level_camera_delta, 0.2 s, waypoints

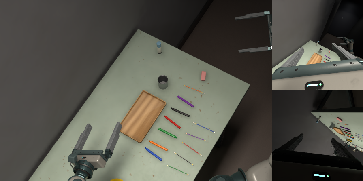R 280 1674 1016, -98 20 2, 6 39 -92, 128. L -270 1557 577, 30 25 92, 88 -45 -16, 128. Camera 1871, -9 90 42, 100 9 0

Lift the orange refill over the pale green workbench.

R443529470555485472500 L560524518451497482500
